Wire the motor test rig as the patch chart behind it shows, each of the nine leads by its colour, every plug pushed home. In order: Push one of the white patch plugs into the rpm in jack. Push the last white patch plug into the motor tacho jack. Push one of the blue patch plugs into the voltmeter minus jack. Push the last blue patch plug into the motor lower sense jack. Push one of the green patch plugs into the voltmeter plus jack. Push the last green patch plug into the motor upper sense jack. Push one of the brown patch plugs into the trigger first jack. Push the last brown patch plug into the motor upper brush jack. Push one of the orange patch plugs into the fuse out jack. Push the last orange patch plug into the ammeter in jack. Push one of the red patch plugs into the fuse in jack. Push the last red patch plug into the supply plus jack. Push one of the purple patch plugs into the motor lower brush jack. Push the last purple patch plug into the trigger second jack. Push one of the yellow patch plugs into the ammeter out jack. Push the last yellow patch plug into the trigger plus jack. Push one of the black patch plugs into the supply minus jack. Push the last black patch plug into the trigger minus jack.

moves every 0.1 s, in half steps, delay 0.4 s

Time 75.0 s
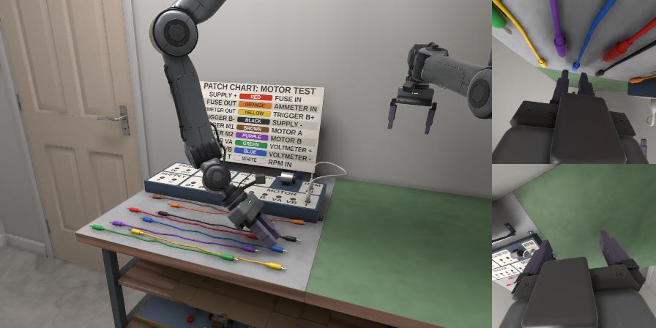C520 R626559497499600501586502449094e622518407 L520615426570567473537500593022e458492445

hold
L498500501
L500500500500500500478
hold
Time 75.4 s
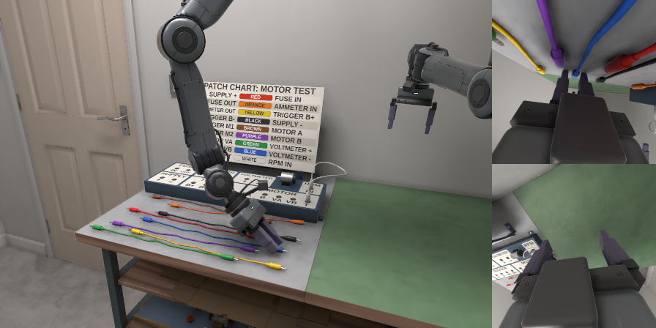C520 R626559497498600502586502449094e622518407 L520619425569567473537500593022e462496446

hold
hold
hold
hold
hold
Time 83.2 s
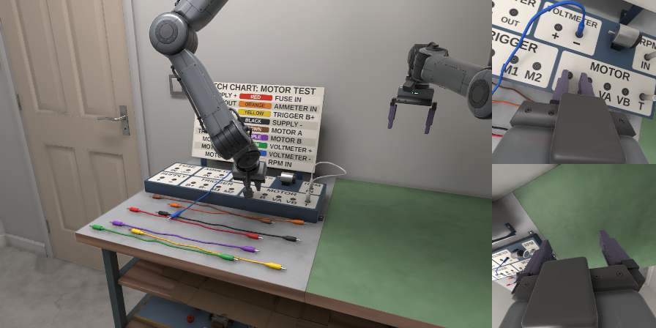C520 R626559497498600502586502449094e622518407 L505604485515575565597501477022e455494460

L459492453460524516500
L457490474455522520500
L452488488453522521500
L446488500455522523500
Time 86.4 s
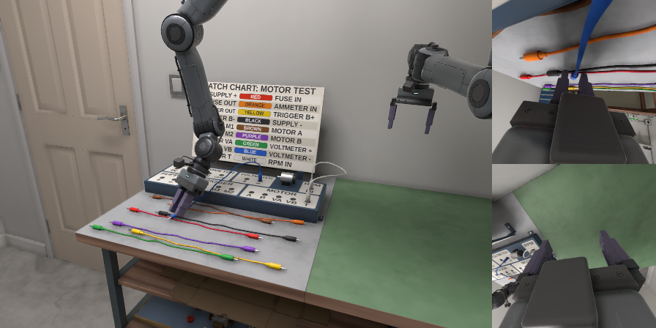C520 R626559497498600502586502449094e622518407 L446618467456581461566500425022e455489493

hold
hold
hold
L502480499502498499500
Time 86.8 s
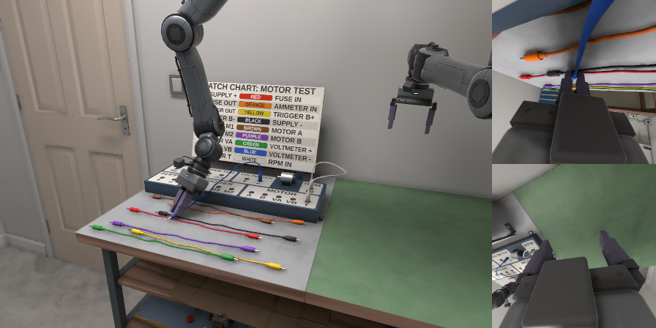C520 R626559497498600502586502449094e622518407 L446618467456581461566500425011e455489493

L509460499503496498500
L523442498511490487500
L548432495521484478500
L570432492529480472500
L589442490534476468500
L602452491537476469500
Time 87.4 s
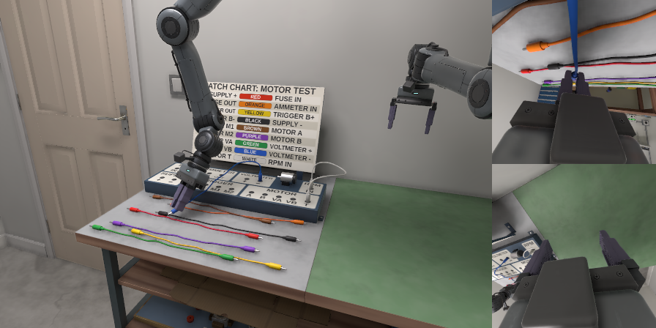C520 R626559497498600502586502449094e622518407 L448612467458583462568501426011e451485494

L609462494538476470500
L613470496539476472500
L615478499542478473500
L616484501544478476500e505560420
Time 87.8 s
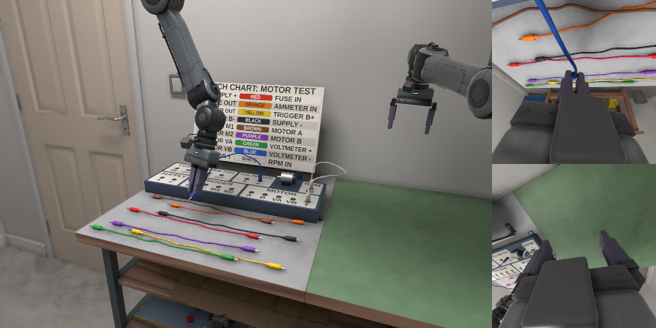C520 R626559497498600502586502449094e622518407 L464598465482596478578501438011e441466498

L616490504545480477500
L616496508546482482500
L616502511547484484500
L617512520549490482500
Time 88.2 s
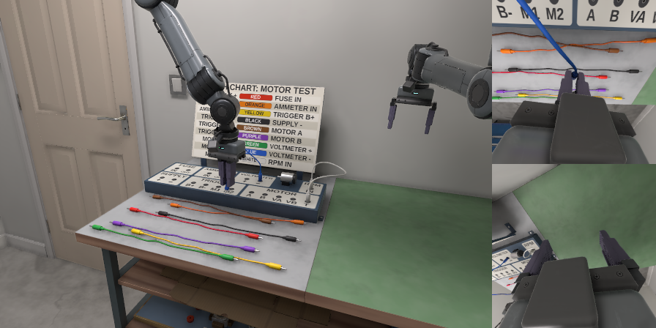C520 R626559497498600502586502449094e622518407 L489592465504600506588500453011e438466491

L614522529547496484500
L599530535540500487500
L580534539532502490500
L550532536518500494500
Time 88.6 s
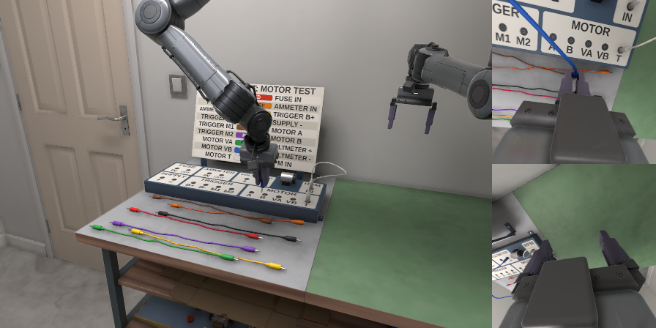C520 R626559497498600501586502449094e622518407 L515591467515591540594500465011e446484468

L526524526e529520509
L508512514
hold
L499502498
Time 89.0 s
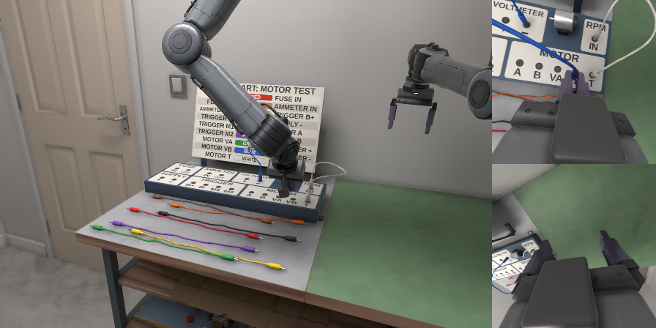C520 R626559497499600501586502449094e622518407 L534598475522574563594501465011e464500453

hold
hold
L500506500500500497500
L497512500
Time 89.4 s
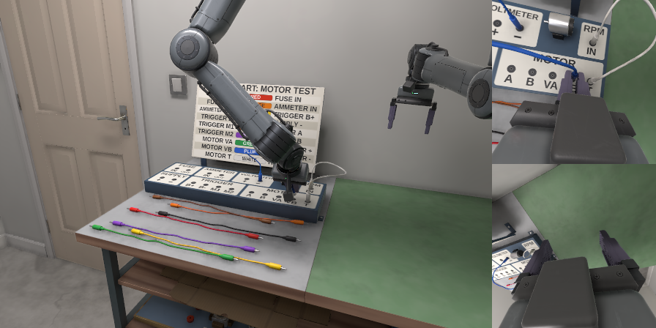C520 R626559497498600501586502449094e622518407 L536601478522574564594501466011e468503454

L498512501500502497500
L500510500
L500510500
L500508500
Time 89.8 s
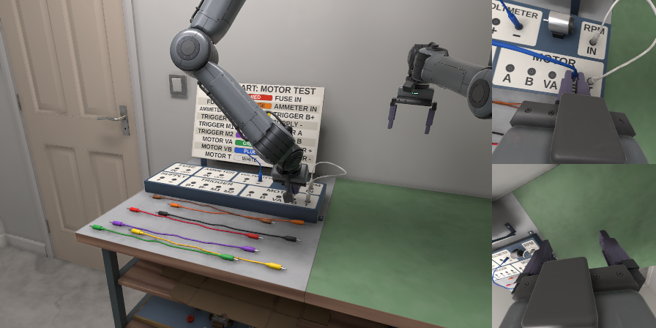C520 R626559497498600502586502449094e622518407 L536602478523574564594500466011e468503454

L502506499498500501500
hold
hold
L500510497
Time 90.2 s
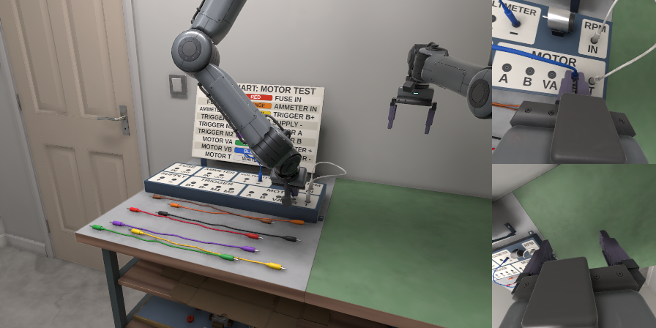C520 R626559497498600502586502449094e622518407 L536604478524573564594500465011e469504454

L500518497497500502500
L499522496
L499526496494500502500
L499526496
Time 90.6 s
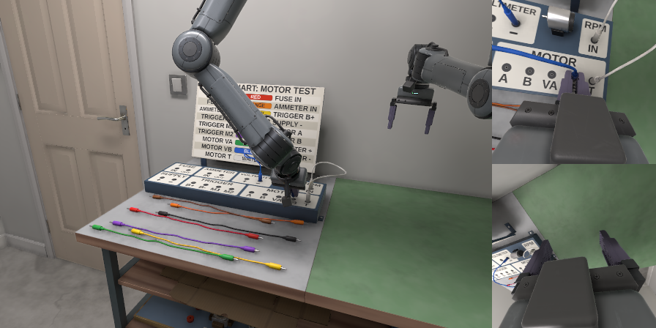C520 R626559497498600502586502449094e622518407 L536604478524573564594500465011e469504454

L498520494
L498520494492502503500
hold
hold
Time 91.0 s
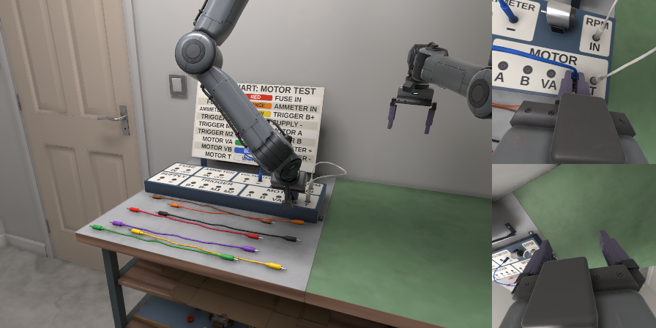C520 R626559497498600502586502449094e622518407 L536607478524573564594500466011e471505453

L499510498497500502500
L500500500498500501500
L500498500
L500498500500500500500
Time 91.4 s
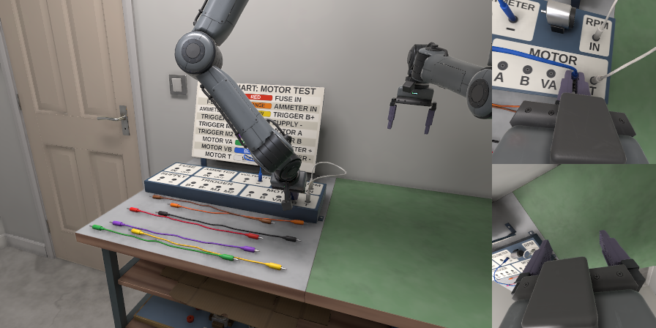C520 R626559497498600502586502449094e622518407 L536607478524573564594500465011e471505453

hold
hold
L500498500500500500511
hold
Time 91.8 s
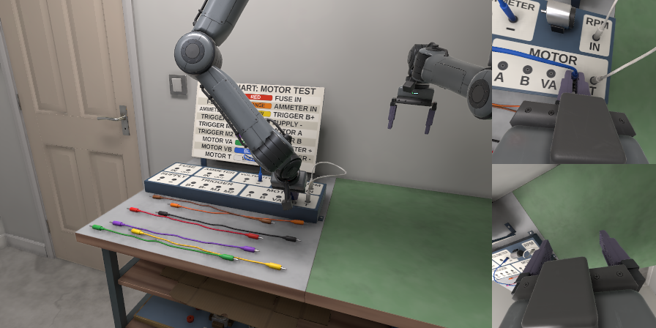C520 R626559497498600502586502449094e622518407 L536607478524573564594500465011e471505453

hold
hold
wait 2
L497496492
L491486477
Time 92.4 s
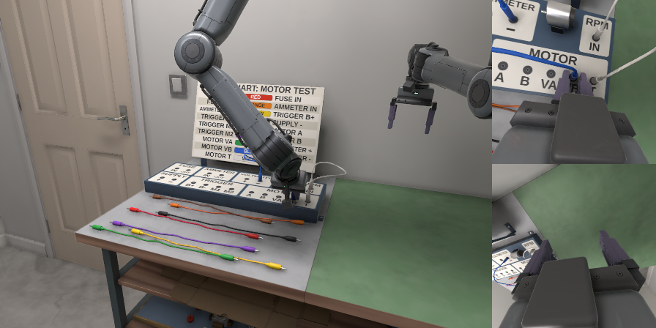C520 R626559497498600502586502449094e622518407 L536606478524573564594500465022e471504453

L479476456490500503500
L460468437473500510500e447466508
L442464433464504516500e431454524
L429468435460508516500e426446538
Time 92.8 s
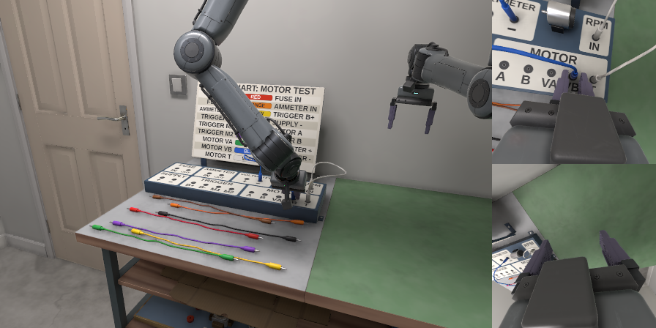C520 R626559497498600502586502449094e622518407 L536605477524573564594500465022e470504453

L419476442458516517500e427440557
L413482454462528520500
L408488465467534519500
L405492470470536519500
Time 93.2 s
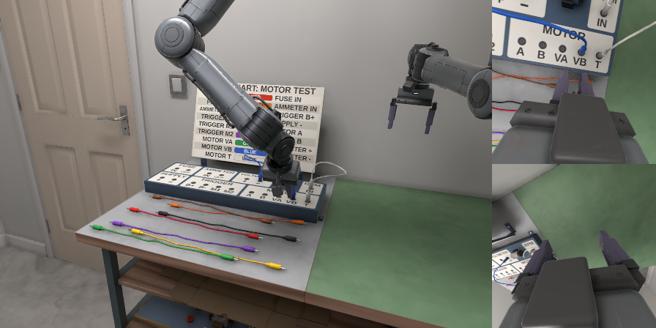C520 R626559497498600502586502449094e622518407 L526598463518587546593500463022e460497454

L401494475471538521500
L396496478472538523500
L392500483476538525500
L390502487479540525500
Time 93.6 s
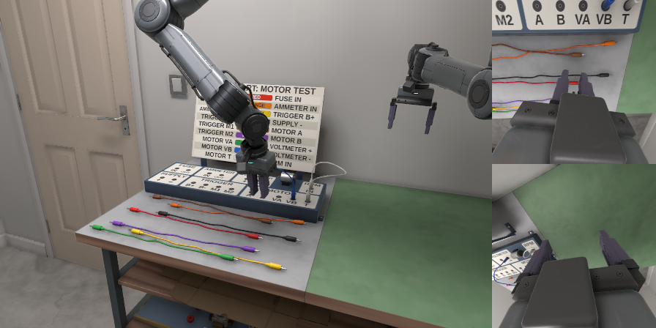C520 R626559497498600502586502449094e622518407 L506594453511598518583500445022e445483469

L389504489480540524500
L385506491483538527500
L382508493485538528500
L382510496488540528500
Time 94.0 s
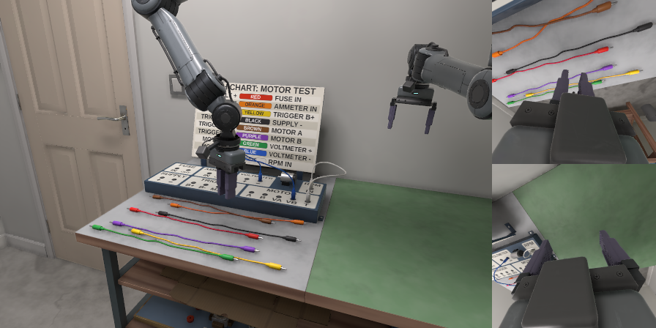C520 R626559497498600502586502449094e622518407 L483593448495600497563501423022e439472484

L380510497489540530500
L383514498491538529500
L384516502495538528500
L384518502498540528500e512532482
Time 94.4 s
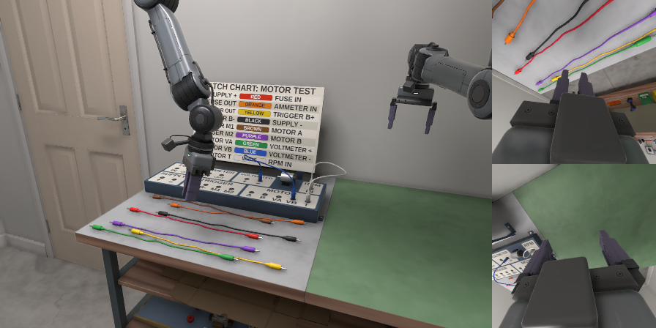C520 R626559497498600502586502449094e622518407 L457595447473596490537500407022e439467490

L385522501501540529500
L389528506503540528500
L397532504503538525500
L416536506505534521500
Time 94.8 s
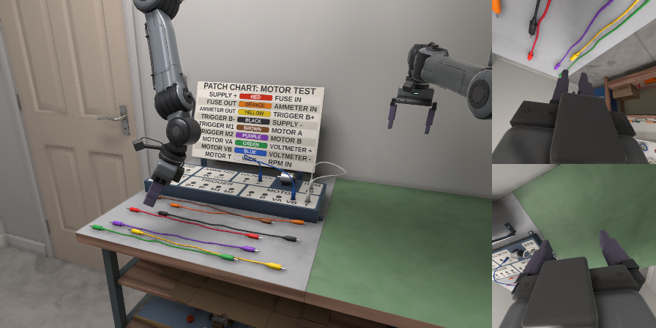C520 R626559497498600502586502449094e622518407 L431598446451587496508500400022e439470488

L442536505503528515500
L471534504502516506500
L488524501501508502500
L497510500
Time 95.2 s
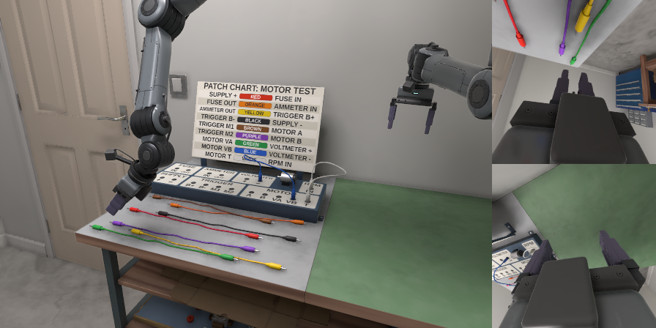C520 R626559497498600501586502449094e622518407 L407604447436575514478500402022e444480480

L500502500
hold
hold
L475520510
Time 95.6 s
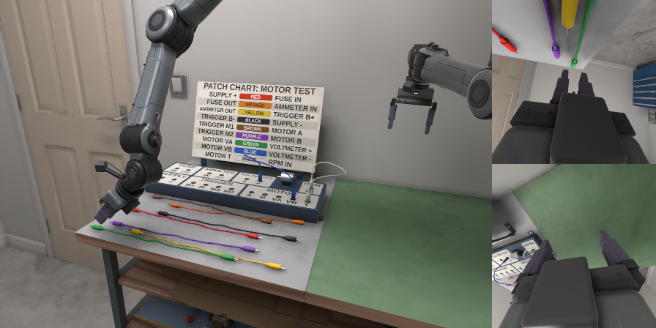C520 R626559497498600501586502449094e622518407 L400610448434572523467500406022e450490471

L455538520
L469536515
L491526504
L500516500
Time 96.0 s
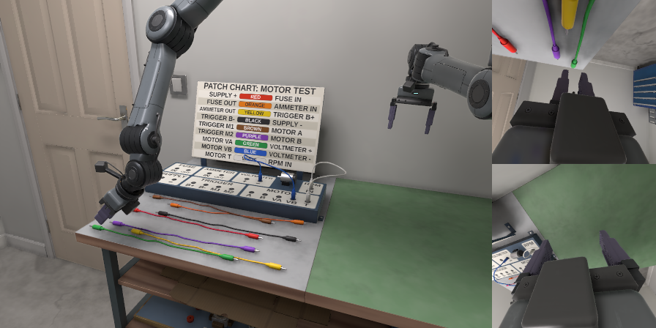C520 R626559497498600502586502449094e622518407 L400611448434572523467500406022e451490471

L500510500
hold
hold
hold
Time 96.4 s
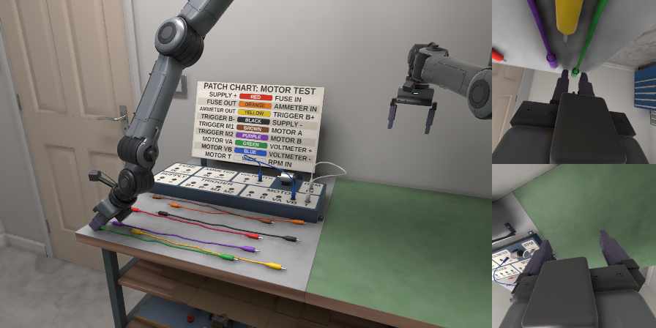C520 R626559497498600501586502449094e622518407 L394618451434572523467500406022e457497464

L500500500500500500478
hold
hold
hold
hold
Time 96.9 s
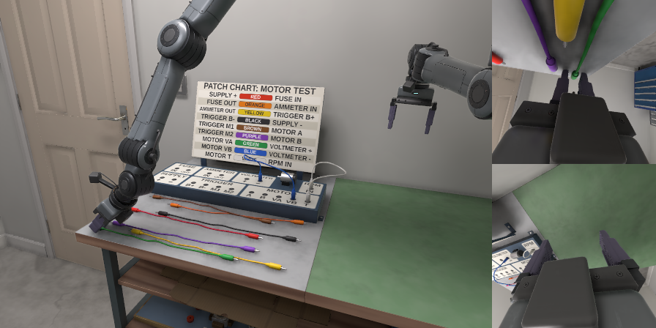C520 R626559497498600502586502449094e622518407 L394619451434572523467500406022e459498463

hold
hold
hold
L501482502
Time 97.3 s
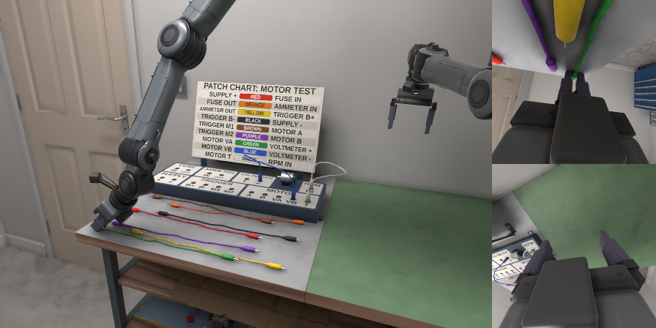C520 R626559497498600502586502449094e622518407 L394619451434572523467500406011e459498463

L507464503499498496500
L515450511496490488500
L530448518495480479500
L545448529493472470500
L562450535492468464500e458406596
